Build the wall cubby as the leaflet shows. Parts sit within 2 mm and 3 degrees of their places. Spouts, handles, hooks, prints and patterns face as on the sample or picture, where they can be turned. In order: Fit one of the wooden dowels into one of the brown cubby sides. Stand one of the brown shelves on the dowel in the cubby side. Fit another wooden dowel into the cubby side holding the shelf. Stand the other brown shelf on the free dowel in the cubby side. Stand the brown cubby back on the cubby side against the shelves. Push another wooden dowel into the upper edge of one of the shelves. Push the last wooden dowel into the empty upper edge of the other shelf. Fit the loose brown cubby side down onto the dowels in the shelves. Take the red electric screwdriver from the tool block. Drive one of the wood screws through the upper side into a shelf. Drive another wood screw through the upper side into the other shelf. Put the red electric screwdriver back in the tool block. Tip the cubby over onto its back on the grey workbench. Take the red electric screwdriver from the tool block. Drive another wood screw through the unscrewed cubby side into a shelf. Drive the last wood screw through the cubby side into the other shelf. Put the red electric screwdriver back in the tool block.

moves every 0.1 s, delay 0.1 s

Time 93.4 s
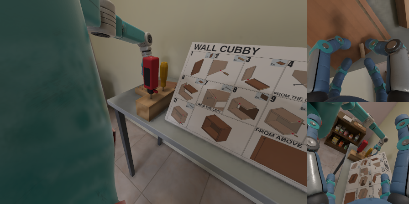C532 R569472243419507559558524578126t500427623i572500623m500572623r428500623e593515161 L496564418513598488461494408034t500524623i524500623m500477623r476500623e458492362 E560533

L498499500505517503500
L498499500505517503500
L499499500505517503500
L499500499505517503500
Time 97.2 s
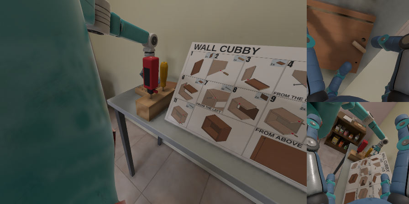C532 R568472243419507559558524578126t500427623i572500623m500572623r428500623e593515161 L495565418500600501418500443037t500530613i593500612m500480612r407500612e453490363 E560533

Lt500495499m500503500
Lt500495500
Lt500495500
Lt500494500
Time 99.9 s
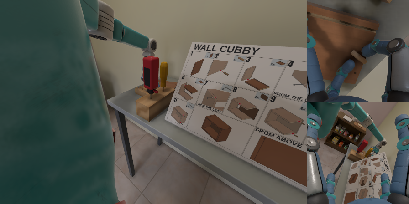C532 R568472243419507559558524578126t500427623i572500623m500572623r428500623e593515161 L495571418501600498419500441020t500517612i592500612m500484611r408500612e456494362 E560533

hold
hold
L499499500
L499500499
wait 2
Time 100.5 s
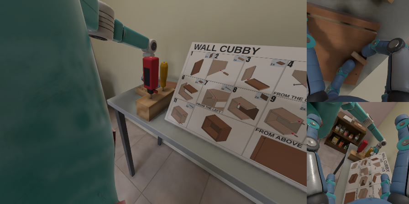C532 R568472243419507559558524578126t500427623i572500623m500572623r428500623e593515161 L494571418501600498419500441020t500517612i592500612m500484611r408500612e456494362 E560533

L499499500
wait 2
L500499500
L500500500
hold
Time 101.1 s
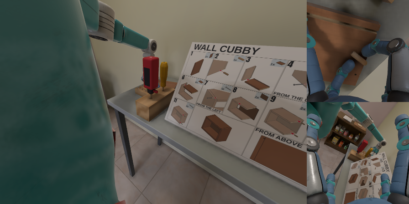C532 R568472243419507559558524578126t500427623i572500623m500572623r428500623e593515161 L494572418501600498419500441020t500517612i592500612m500484611r408500612e456495361 E560533

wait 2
L499500499
hold
L499500499
hold
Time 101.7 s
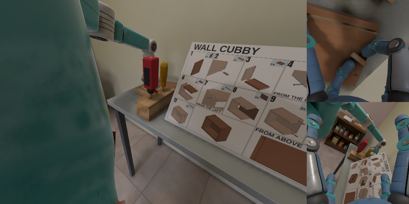C532 R568472243419507559558524578126t500427623i572500623m500572623r428500623e593515161 L494572418501600498419500441019t500516611i592500612m500484611r408500612e456495361 E560533

hold
Lt500497500m500502500
Lt500495500m500505500
hold
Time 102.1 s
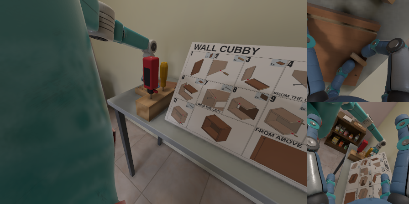C532 R568472243419507559558524578126t500427623i572500623m500572623r428500623e593515161 L494572418501600498419500441016t500514611i592500612m500485611r408500612e456495361 E560533

L500500500t500501500m500504500
Lm500504500
Lm500504500
Lm500504501
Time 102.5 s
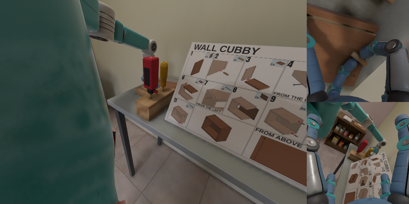C532 R568472243419507559558524578126t500427623i572500623m500572623r428500623e593515161 L495572418501600498419500441011t500514611i592500612m500490610r408500612e456495361 E560533

Lm500504501
Lm500504501
Lm500504500
Lt500498499m500501498
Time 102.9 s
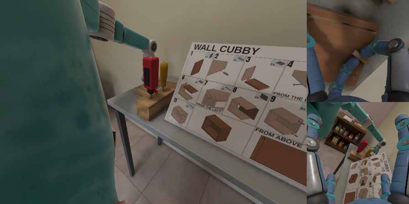C532 R568472243419507559558524578126t500427623i572500623m500572623r428500623e593515161 L495572418501600498419500441007t500515611i592500612m500495611r408500612e456495361 E560533

Lt500496498i501500499m500503497r499500499
Li498500501r501500501
Li497500503m500503498r503500502
Li496500503r503500502
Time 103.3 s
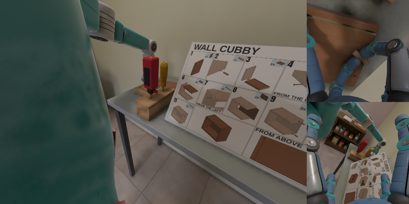C532 R568472243419507559558524578126t500427623i572500623m500572623r428500623e593515161 L495572418501600498419500441004t500513610i591500613m500496609r410500614e456495361 E560533

Lr503500502
Li496500503r504500503
Li495500503r505500503
Li495500504
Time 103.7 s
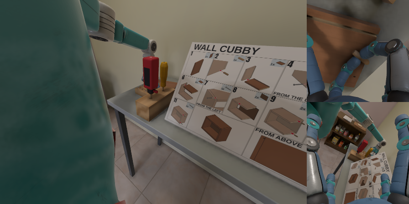C532 R568472243419507559558524578126t500427623i572500623m500572623r428500623e593515161 L495572418501600498419500441004t500513610i590500614m500496609r414500617e456495361 E560533

Lt500497499r502500501
Li494500504r503500501
Li497500502r503500502
Li497500502m500504498r503500502
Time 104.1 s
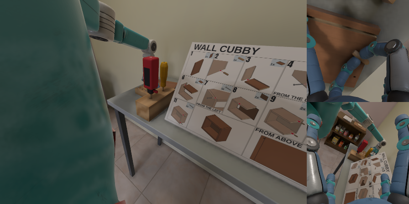C532 R568472243419507559558524578126t500427623i572500623m500572623r428500623e593515161 L495572418501600498419500441004t500512610i589500614m500496609r418500619e456495361 E560533

Li496500503r503500501
Li495500503r501500500
L499498500
L499496500i497500502r500500501
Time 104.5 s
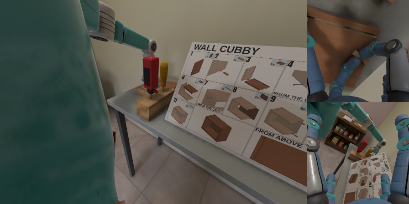C532 R568472243419507559558524578126t500427623i572500623m500572623r428500623e593515161 L495572418501600498419500441003t500513611i588500615m500496610r420500620e456495361 E560533

L499495500t500497498i494500504r501500500
L499495500
L499496500r500500499
Lr499500500
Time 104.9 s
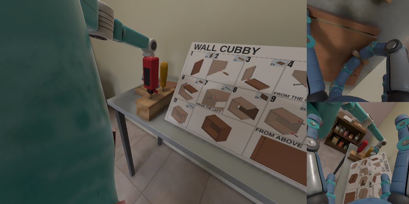C532 R568472243419507559558524578126t500427623i572500623m500572623r428500623e593515161 L494570418501600498419500441003t500512610i584500618m500496610r422500620e455494362 E560533

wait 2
L500498500500498500500
L500498500500497499500
L500499500500497499500
L499499501500497500500
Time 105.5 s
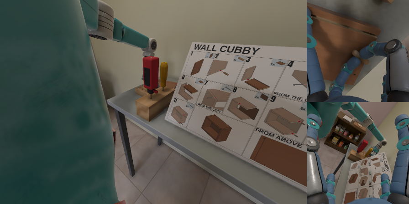C532 R568472243419507559558524578126t500427623i572500623m500572623r428500623e593515161 L495570418502600498421500439003t500512610i583500619m500496610r421500620e455494362 E560533

L499498500499497500500
L499498500499497499500
L499498501500497499500
L499499501500497500500
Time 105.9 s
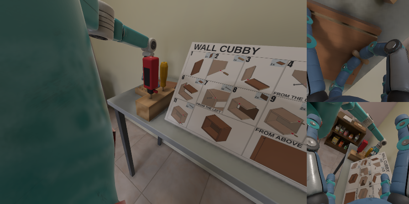C532 R568472243419507559558524578126t500427623i572500623m500572623r428500623e593515161 L494570418502600497424500435003t500512610i583500619m500496610r421500620e456494362 E560533

L499499500500497500500
L500499500500497499500
L499498500500497499500
L499498500500497500500
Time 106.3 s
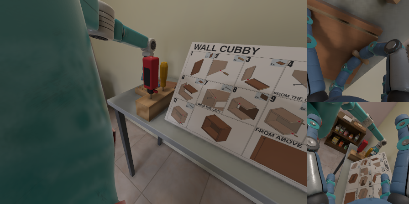C532 R568472243419507559558524578126t500427623i572500623m500572623r428500623e593515161 L494570418503600497427501432003t500512610i583500619m500496610r421500620e456494362 E560533

L499498501500497500500
L500499501500497499500
L500499500499497499500
L499499500499497500500
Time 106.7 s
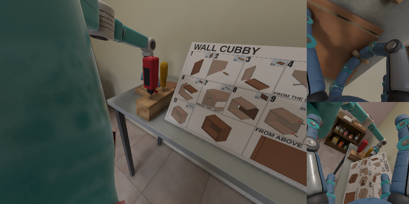C532 R568472243419507559558524578126t500427623i572500623m500572623r428500623e593515161 L494570419504600497430500428003t500512610i583500619m500496610r421500620e456495361 E560533

L499498500500497500500
L499498500500496500500
L499499501500497499500
L500499501500497499500
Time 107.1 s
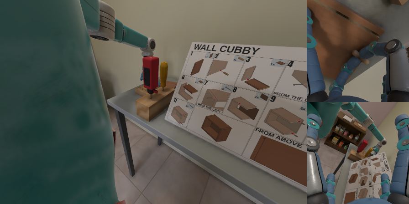C532 R568472243419507559558524578126t500427623i572500623m500572623r428500623e593515161 L494570419504600497434500425003t500512610i583500619m500496610r421500620e457495361 E560533

L499499500500497500500
L499498500500497500500
L499498500500497500500
L499498501500497499500
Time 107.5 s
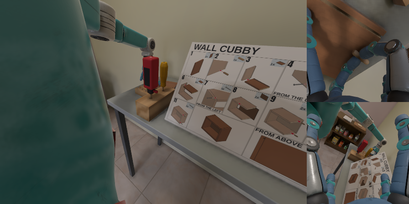C532 R568472243419507559558524578126t500427623i572500623m500572623r428500623e593515161 L494570420505600497437500422003t500512610i583500619m500496610r421500620e457495361 E560533

L499499501500497499500
L499499500499497500500
hold
hold
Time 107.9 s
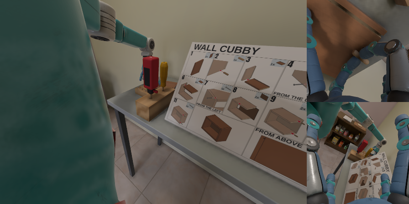C532 R568472243419507559558524578126t500427623i572500623m500572623r428500623e593515161 L494570420505600496440500420003t500512610i583500619m500496610r421500620e458495361 E560533

hold
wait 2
L499499500500498499500
L499499500500497499500
L499498501500497500500
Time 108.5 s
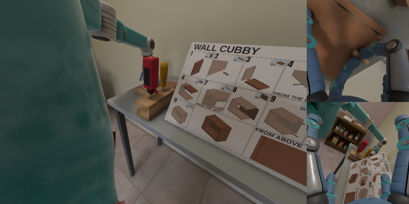C532 R568472243419507559558524578126t500427623i572500623m500572623r428500623e593515161 L494570420506600496442500418003t500512610i583500619m500496610r421500620e457495361 E560533

L500498501500497500500
L500499500500497499500
L499499500500497499500
L499498500500497500500
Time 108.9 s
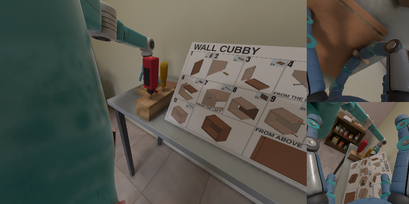C532 R568472243419507559558524578126t500427623i572500623m500572623r428500623e593515161 L494570420507600496446501416003t500512610i583500619m500496610r421500620e457495361 E560533

L500498500500497500500
L500499500500497499500
L499499501500497499500
L499498501500497500500
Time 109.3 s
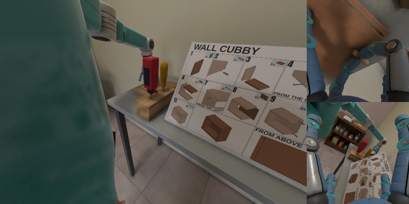C532 R568472243419507559558524578126t500427623i572500623m500572623r428500623e593515161 L494570421507600497450501413003t500512610i583500619m500496610r421500620e457495361 E560533

L500498500499497500500
L499498500499497499500
L499499500500497499500
L499499500500497500500
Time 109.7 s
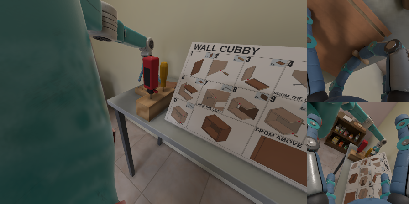C532 R568472243419507559558524578126t500427623i572500623m500572623r428500623e593515161 L494570421508600496454500411003t500512610i583500619m500496610r421500620e458495361 E560533

L499498501500497500500
L499498501500497499500
L499499500500497499500
L499499500500497500500
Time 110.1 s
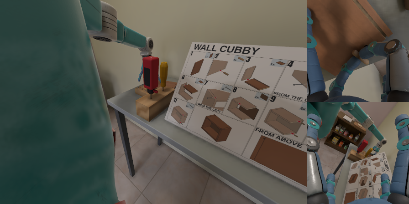C532 R568472243419507559558524578126t500427623i572500623m500572623r428500623e593515161 L494570421509600496458500409003t500512610i583500619m500496610r421500620e458495361 E560533

L499498501500497500500
L500499500500497500500
L500499500499497499500
L499499500499497499500
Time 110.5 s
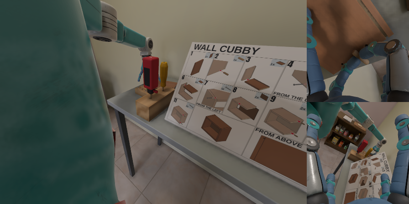C532 R568472243419507559558524578126t500427623i572500623m500572623r428500623e593515161 L494570422509599496462500407003t500512610i583500619m500496610r421500620e459495361 E560533

L499498501500497500500
L499499500500497500500
L499499500500497499500
hold
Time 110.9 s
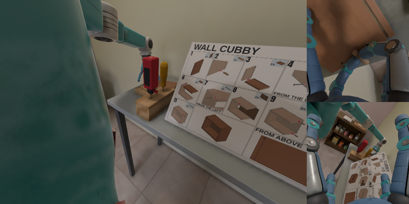C532 R568472243419507559558524578126t500427623i572500623m500572623r428500623e593515161 L494570422510599496466500406003t500512610i583500619m500496610r421500620e459496361 E560533

L499498500500499500500
hold
hold
L500501500
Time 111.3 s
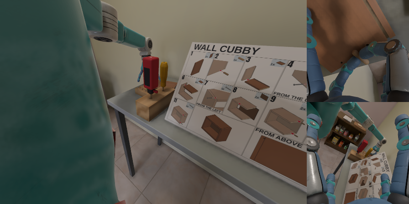C532 R568472243419507559558524578126t500427623i572500623m500572623r428500623e593515161 L494570422510599496468500405003t500512610i583500619m500496610r421500620e459496361 E560533

L500502500
L500502500
L500502500
hold
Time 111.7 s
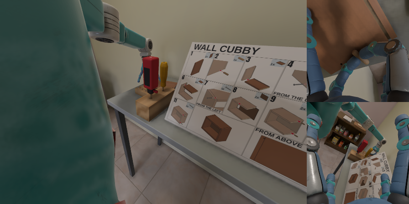C532 R568472243419507559558524578126t500427623i572500623m500572623r428500623e593515161 L494571422510599496468500405003t500512610i583500619m500496610r421500620e461496361 E560533

hold
hold
Lt500498499m500502499
Lt500499500m500501500
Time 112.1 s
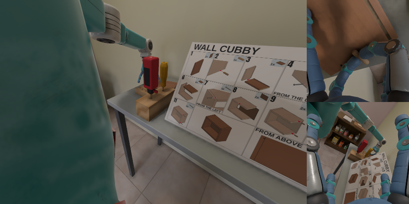C532 R568472243419507559558524578126t500427623i572500623m500572623r428500623e593515161 L494571422510599496468500405004t500512610i583500619m500496610r421500620e461497361 E560533

Lt500502500m500498500
Lt500503500m500497500
Lt500504499m500496499
Lt500505500i504500498m500491500r495500497
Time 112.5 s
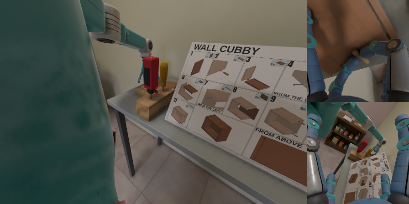C532 R568472243419507559558524578126t500427623i572500623m500572623r428500623e593515161 L494571422510599496468500405010t500516610i583500619m500492610r421500620e461497361 E560533

Lt500502500i508500494r490500493
Lt500499500i508500494m500493501r489500493
Lt500498500i507500494m500496501r489500492
Li507500494r492500494
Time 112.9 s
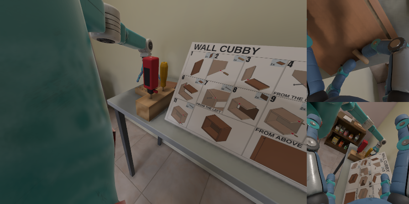C532 R568472243419507559558524578126t500427623i572500623m500572623r428500623e593515161 L494571422510599496468500405018t500516611i590500613m500485611r410500614e461497361 E560533

Lr494500495
Li504500497
hold
hold
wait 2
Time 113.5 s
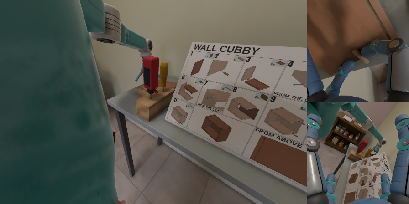C532 R568472243419507559558524578126t500427623i572500623m500572623r428500623e593515161 L494571422510599496468500405018t500516611i596500609m500484611r404500609e461497361 E560533

hold
L499495499
L499490499
L499488500
L499488500e494491503
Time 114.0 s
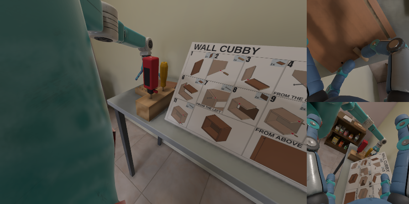C532 R568472243419507559558524578126t500427623i572500623m500572623r428500623e593515161 L494569422510599496468500405018t500516611i596500609m500484611r404500609e459495361 E560533

L500489499
L499489500
hold
hold
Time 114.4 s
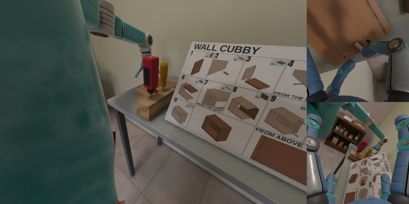C532 R568472243419507559558524578126t500427623i572500623m500572623r428500623e593515161 L494565422510599496468500405018t500516611i596500609m500484611r404500609e456492362 E560533

L500499499
hold
Lt500501501m500499501
Lt500507506i497500503m500493506r503500502
Lt500521513i490500508m500476514r510500508
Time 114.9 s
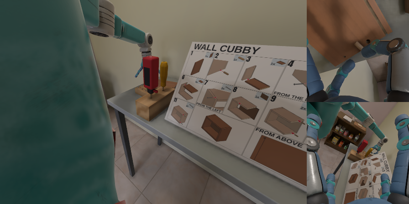C532 R568472243419507559558524578126t500427623i572500623m500572623r428500623e593515161 L494565422510599496468500405021t500518612i596500609m500483612r405500609e456492362 E560533

Lt500540514i482500512m500459514r518500512
Lt500547507i480500512m500452506r520500512
Lt500534501i485500508m500466500
Lt500520497m500479497
